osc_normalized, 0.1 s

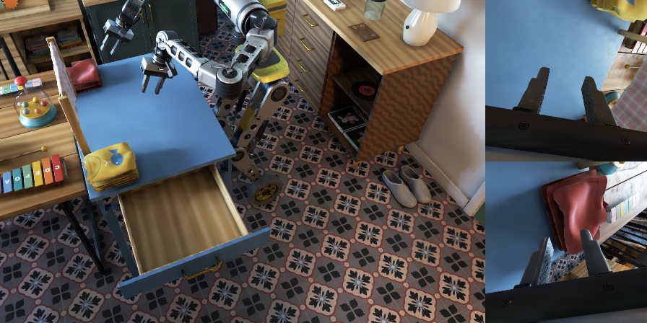R 559 -258 929, 65 -3 -76, 76 -3 65, 36. L 482 148 980, 44 -1 -90, 90 -3 44, 42. Base. Camera 680 1362 1949, -28 -59 -76, -90 43 0

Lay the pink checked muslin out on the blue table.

[-0.004, 0.039, 0.097, 0.000, 0.000, 0.000, 0.29, 0.043, 0.001, 0.057, -0.005, -0.024, 0.000, 0.23, 0.000, 0.000, 0.000]
